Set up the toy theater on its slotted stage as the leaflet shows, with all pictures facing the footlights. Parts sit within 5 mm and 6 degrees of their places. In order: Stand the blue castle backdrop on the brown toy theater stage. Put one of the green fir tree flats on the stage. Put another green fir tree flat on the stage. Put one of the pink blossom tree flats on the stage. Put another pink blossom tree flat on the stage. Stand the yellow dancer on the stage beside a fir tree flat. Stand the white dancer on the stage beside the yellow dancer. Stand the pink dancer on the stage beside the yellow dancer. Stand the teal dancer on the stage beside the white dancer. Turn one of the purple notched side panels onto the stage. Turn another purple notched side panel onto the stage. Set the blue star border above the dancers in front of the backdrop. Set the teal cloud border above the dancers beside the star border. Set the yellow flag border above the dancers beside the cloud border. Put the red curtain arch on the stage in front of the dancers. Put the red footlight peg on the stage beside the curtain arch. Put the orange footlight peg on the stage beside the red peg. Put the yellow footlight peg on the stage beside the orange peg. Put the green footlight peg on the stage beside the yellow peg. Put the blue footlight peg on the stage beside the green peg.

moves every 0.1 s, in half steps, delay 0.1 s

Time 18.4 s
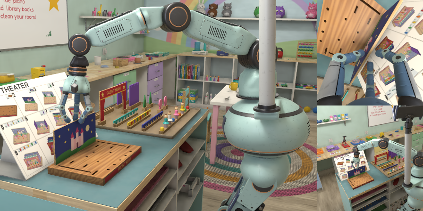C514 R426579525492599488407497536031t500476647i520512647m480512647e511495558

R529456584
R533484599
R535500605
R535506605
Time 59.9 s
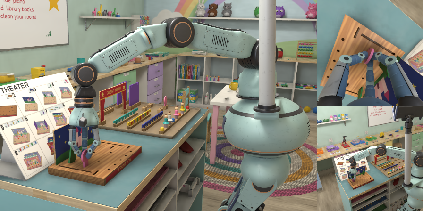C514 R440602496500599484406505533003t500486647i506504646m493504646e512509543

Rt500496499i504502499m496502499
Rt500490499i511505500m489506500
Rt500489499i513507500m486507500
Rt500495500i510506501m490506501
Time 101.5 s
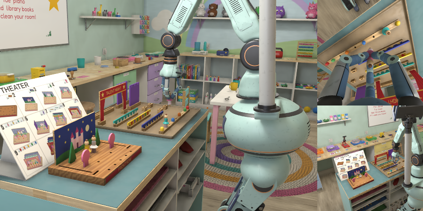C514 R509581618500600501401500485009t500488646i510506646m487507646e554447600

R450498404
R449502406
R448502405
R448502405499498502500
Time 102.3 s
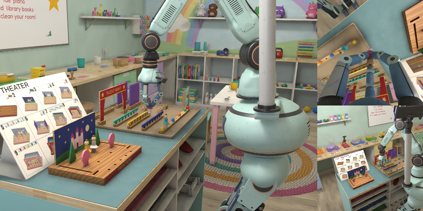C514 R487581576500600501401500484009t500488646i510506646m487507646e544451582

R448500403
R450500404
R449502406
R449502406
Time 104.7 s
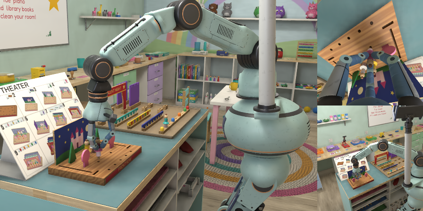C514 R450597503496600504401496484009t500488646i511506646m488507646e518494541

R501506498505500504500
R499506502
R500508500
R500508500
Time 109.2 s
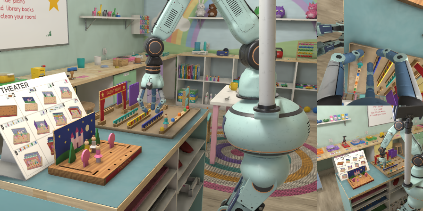C514 R493585579499600502422498562035t500474646i523513647m478513646e543451582

R547504582501522498500
R541506570501516498500
R534514558500512500500
R526522546500510500500
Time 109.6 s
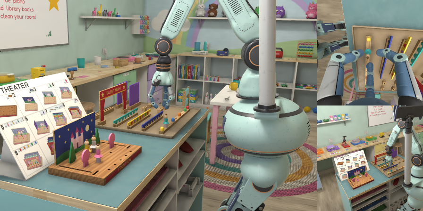C514 R503586597499600501433499574035t500474646i523513647m478513646e547449590

R515526526
R505526509501502498500
R500516500
hold
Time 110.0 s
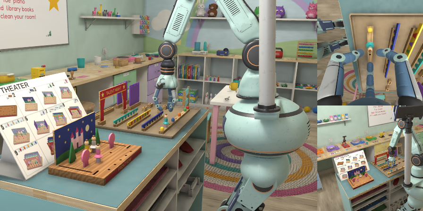C514 R507592603500600501437499578035t500474646i523513647m478513646e545451595

hold
hold
R502518501499500502500t500504500i495498500m503498500
R502534501
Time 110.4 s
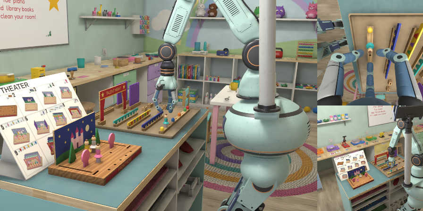C514 R507592603500600501437499578035t500474646i523513647m478513646e544452594

R500540500t500504501i495497500m503498501
R500538500t500504501i495497500m504498501
R500532500t500505500i495497500m504498500
R500522500t500506500i495497500m505497500
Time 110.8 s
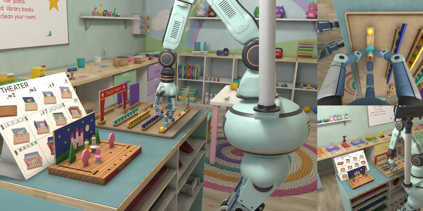C514 R507600603499600500437499578025t500479647i517510647m481511647e538457596

R500512500t500506500i495497500m505497500
Rt500506500i495497500m505497500
Rt500502500i499499500m505497500
Rt500502499i498499499m502499499
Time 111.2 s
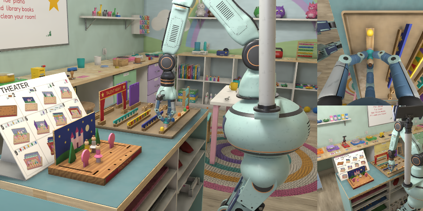C514 R507603603499600500437499578013t500486647i512507647m487508647e535459597

Rt500505497i493496496m506497496
Rt500509496i489494494m509495494
hold
R500498500
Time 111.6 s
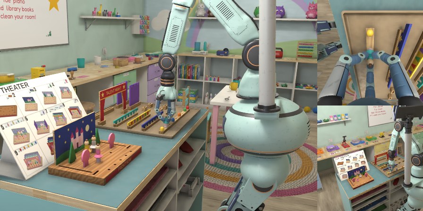C514 R507603603499600500437499578010t500487647i511506647m488507646e535459597

R500484500t500507497
R501468498
R496452489
R485440478
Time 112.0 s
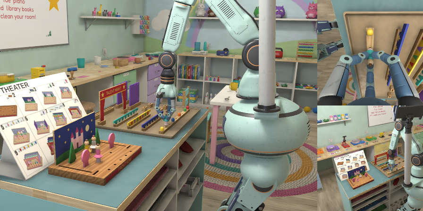C514 R507600603499600500437499578009t500488647i511506647m488507646e538456596

R469442456
R457454433
R448468419t500508496i489494494m509494495
R444480412t500509495i488493493m510493494
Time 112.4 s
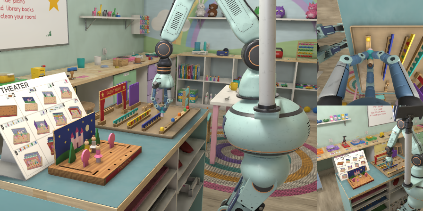C514 R501588594499600501437499578009t500488647i511506647m488507646e545450589

R443488410t500510495i486493492m511492494
R443492410
R441494409
R443496410
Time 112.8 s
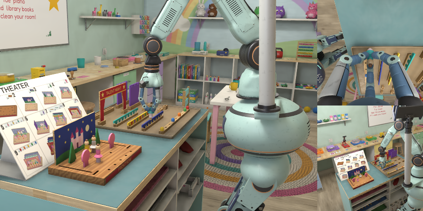C514 R489584574499600501437499578009t500488646i511506646m488507646e541453580

R443496412
R443494412t500508496i489494494m510494495
R443494410t500507497i490494495m509494496
R443494410
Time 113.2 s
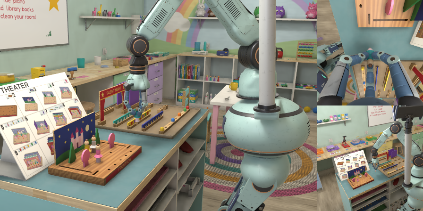C514 R476583554499600501437499578009t500488646i511506646m488507646e535458571

R443500410t500508496i489494494m509494495
R444506412m510494494
R447520420t500509496i488494493m510493494
R457532433499498502500t500508496i489494494m509494495
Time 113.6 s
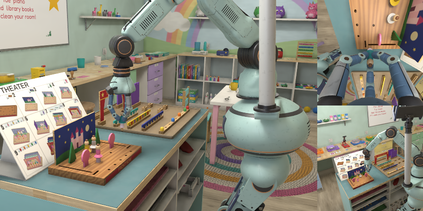C514 R464583534500600500437499578009t500488647i511506647m488507647e528468560

R472544455t500509495i488494493m510493494
R484550476t500510495i487493492m511493493
R492544492t500508496i489494494m509494495
R498532499t500507497i491495495m507495496
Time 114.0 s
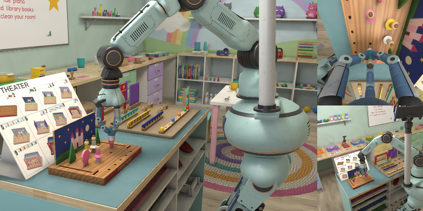C514 R457592524499600501436499577009t500488646i511506646m488507646e521479553

R500516500
Rm508495496
hold
hold
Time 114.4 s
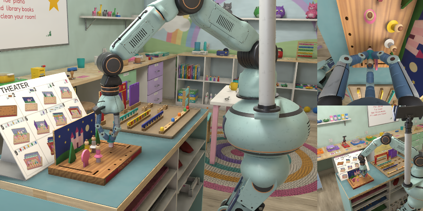C514 R457596523499600500436499577009t500487647i511506647m488507646e520481553

R499508497506500496500
R496514494513500495500
R496514494511500496500
R500510496
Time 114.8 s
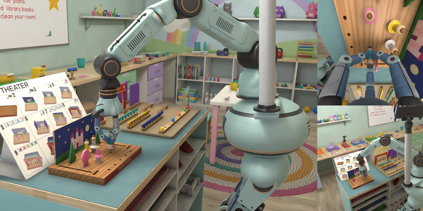C514 R456598523502600506436497577009t500487647i511506647m488507646e519484551

R500508500
R502510501
R500512500
R500512500
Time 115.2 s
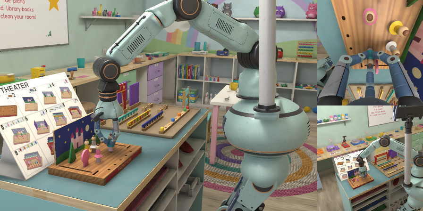C514 R457600522502600506436496577009t500487647i511506647m488507646e518486550

R500508500
R500506500
hold
hold
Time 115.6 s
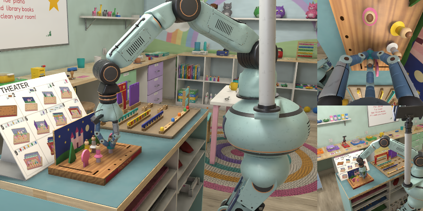C514 R456602522502600506436496577010t500487647i511506647m487507646e517487549

Rt500506497i492496496m506496496
Rt500502499i497499499m502498499
Rt500499500i501501500m499501500
Rt500497500i503502500m497502500
Rt500495500i504502500m496502500
Rt500489500i509505500m491505500
Rt500492500m494504500
Ri505503500
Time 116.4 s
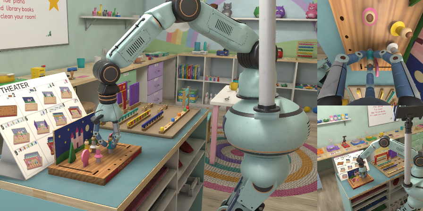C514 R456602522502600506436496577025t500479647i517510647m481510646e517488549

Rm499501500
hold
R500496500
R500484500
R502468501
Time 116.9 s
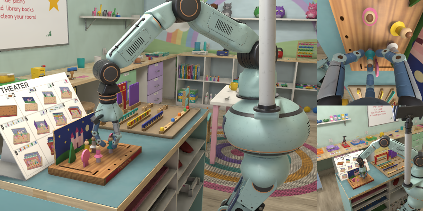C514 R456602522502600506436496577031t500476647i520512647m479512646e517487550

R501446503
R500430509501498498500
R501428533
R502432560503496497500
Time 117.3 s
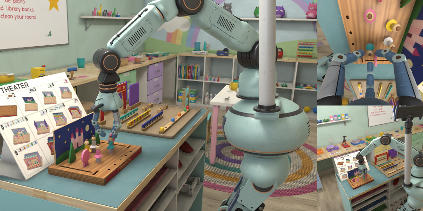C514 R457591523502600506436496577031t500476647i520512647m479512646e520481551

R504448585503494497500
R503466599503494497500
R504480606504492495500
R505490605504492495500
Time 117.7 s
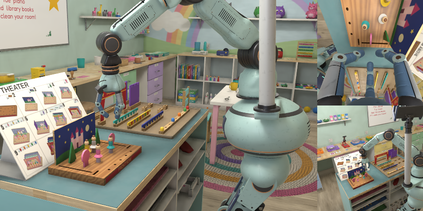C514 R457579541503600508433496574031t500476647i520512647m479512646e524471561

R505492605506492496500
R506492607506492496500
R506492607506492496500
R504492606506490496500
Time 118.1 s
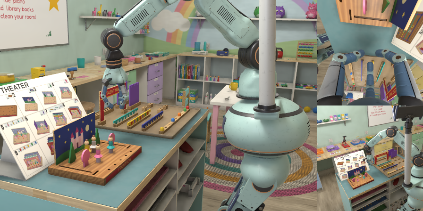C514 R458577564505599512428496570031t500476647i520512647m479512646e526467572

R504492606506490496500
R504492606506490496500
R504492606507490494500
R504492606507490494500
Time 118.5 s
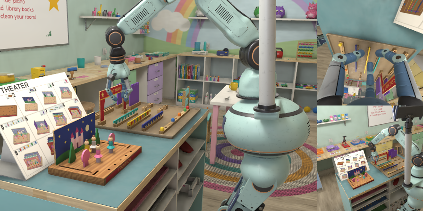C514 R459575588507598516423495564031t500476647i520512647m479512646e527465581

R505492605506490496500
R505492605506490496500
R504492606506490496500
R503492608507490494500
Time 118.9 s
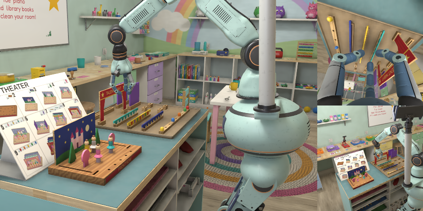C514 R460573611509597521418495558031t500476647i520512647m479512646e527465591

R504492606507488494500
R505492605506490496500
R504492606506490496500
R504492606506490496500
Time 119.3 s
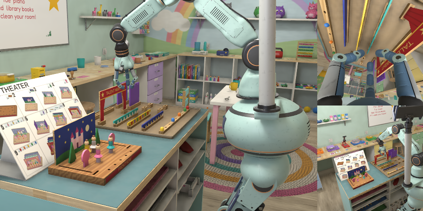C514 R461572635511596526414496551031t500476647i520512647m479512646e527468600

R503492608506490496500
R503492608506490496500
R505492605506492496500
R504492606505492498500
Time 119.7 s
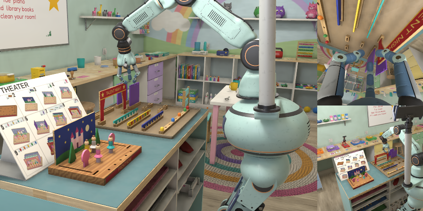C514 R462570659512595530410498544031t500476647i520512647m479512646e526472610

R504492606505492498500
R504494606505492498500
R503500597503494497500
R503510589503496497500
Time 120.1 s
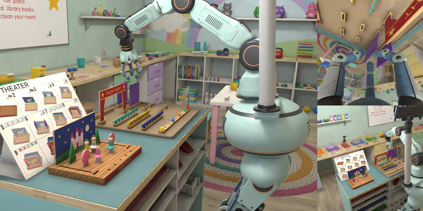C514 R463568682512593533408498539031t500476647i520512647m479512646e526480620

R503524569503496499500
R501534548504496500500
R501534527
R499528508
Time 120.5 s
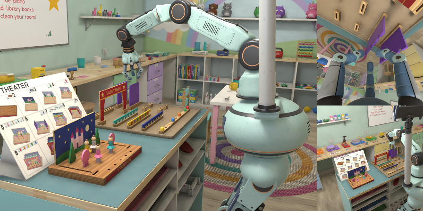C514 R464573698513593535407499536031t500476647i520512647m479512646e524490629

R500518500
hold
hold
hold
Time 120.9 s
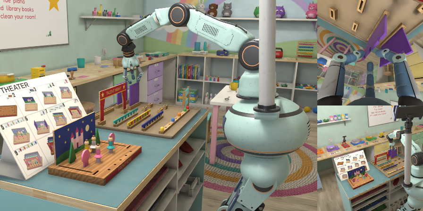C514 R464577699513592536407499536031t500476647i520512647m479512646e524492629

R500522500t500505500i495497500m504498500
R500546500498500499500
R500556500t500505500m504498500
R499552502t500505500i495497500m504497500
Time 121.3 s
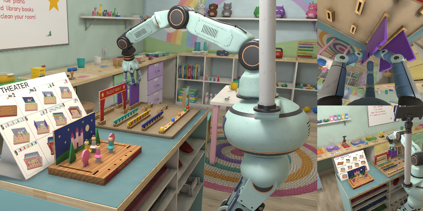C514 R464583699513593535407499536023t500481647i517510647m482510647e523495630

R500544500t500505500i495497500m504497500
R500532500t500505500i495497500m504497500
R498516499t500505500i495497500m504498500
Rt500505500i495497500m504498500
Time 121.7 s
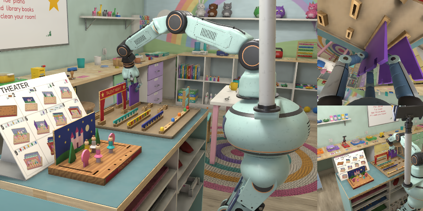C514 R464592699513593535407499536012t500486647i511507647m487507647e521500631

R500500500t500500499i500499500m505497500
Rm505497500
Rt500500499m505496499
Ri500500499m506496499
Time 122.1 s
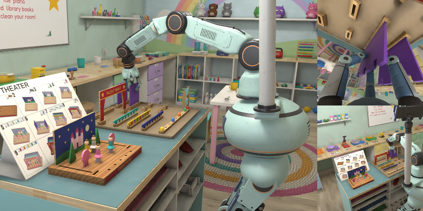C514 R463592699513593536407499536008t500486647i510506647m491506647e521500631

Rt500505498i493496496m506496496
R500496500t500514493i482490489m516490488
R500484500t500522487i474485480m524485479
R500466500t500523486i474485479m525484478
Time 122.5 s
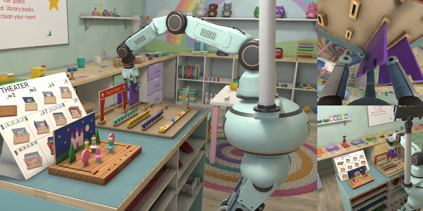C514 R464591699513593535407499536002t500487646i506504645m495504646e521500631

R501444494500498500500
R499432482500494500500
R498430454500490500500
R497438422500488500500
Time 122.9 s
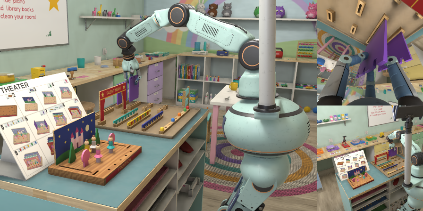C514 R463579697511593536405499533001t500488646i506504645m495504645e523493629

R499456403500486500500
R500470395500484500500
R502480390500482500500
R505484389500480500500
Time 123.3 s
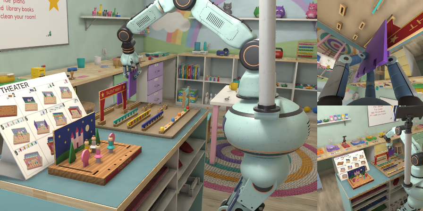C514 R463570675507592538402498521001t500488646i506504645m495504645e527475617

R506486391500480500500
R507484389500478500500
R509486390498478499500
R510486391499478497500
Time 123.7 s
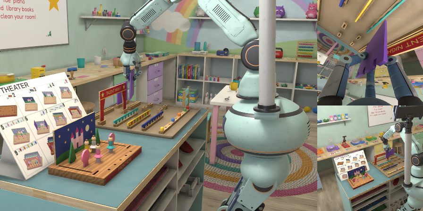C514 R464567651500592539400498505001t500488646i506504645m495504645e532463604

R510486393501476498500
R507486389500476500500
R506486391500476500500
R503486392498474499500
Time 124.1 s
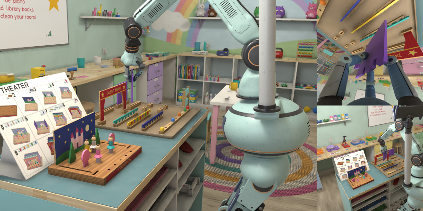C514 R466564627493592540401498487001t500488646i506504645m495504645e538455593

R500484391498472499500
R497484392500474500500
R494486393500474500500
R490486393500472500500
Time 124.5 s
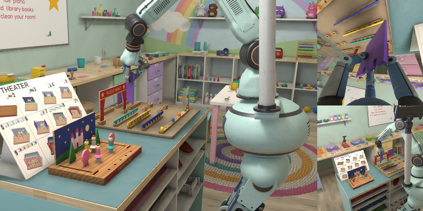C514 R466560603485591538406498467001t500488646i506504645m495504645e543451584

R485486393500472500500
R483486394500474500500
R478486395500474500500
R476486396500472500500
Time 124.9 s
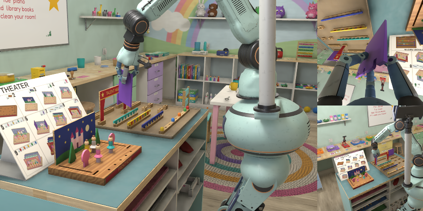C514 R462557579478591535414499449001t500488646i506504645m495504645e545450575

R472486394500472500500
R469484397500474500500
R466484398499474502500
R466486398499476502500
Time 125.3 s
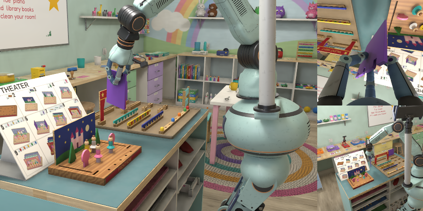C514 R456554555471591530427499432001t500488646i506504645m495504645e543452567

R466486398500476500500
R464486397500476500500
R464484397499478502500
R464484397499478502500
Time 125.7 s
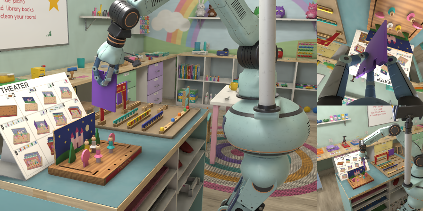C514 R448550532466591525440500420001t500488646i506504645m495504645e539458558

R466486398500478500500
R467486396500480500500
R468488394499482502500
R471494396499482502500
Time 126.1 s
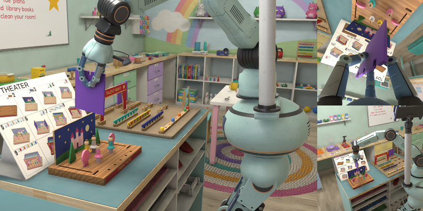C514 R441547510463591520453500412001t500488646i506504645m495504645e534467547

R475512397499484502500
R477532407499486502500
R486566437499490502500
R493594471499492502500
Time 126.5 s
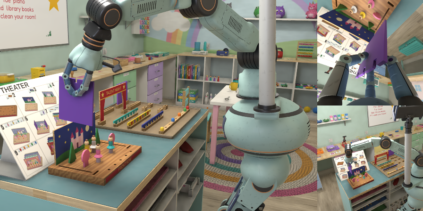C514 R436552489460590516463500407001t500488646i506504645m495504645e529483534

R497602492
R497594501
R499584502
R500570500
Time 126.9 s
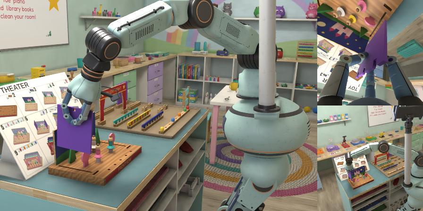C514 R435573486459590515465499406001t500488646i506504645m495504645e526492530

R500552500
R502538501
R500520500
hold
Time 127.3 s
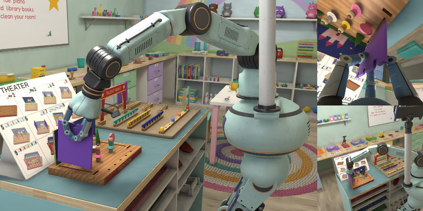C514 R435584486459590514465499406001t500488646i506504645m495504645e524498529

hold
hold
R498502504502502496500
R496506505502502495500
R496508505
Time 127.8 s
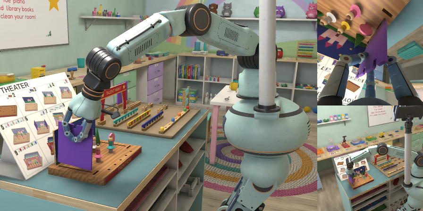C514 R435584487460591515465500406001t500488646i506504645m495504645e523499529

R497504503
R500506500
R500508500
R500506500
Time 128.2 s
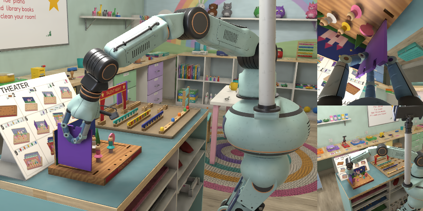C514 R434586487462591516464501407001t500488646i506504645m495504645e523501529

R502504501
R503502499
R503502499
R500504500499500497500
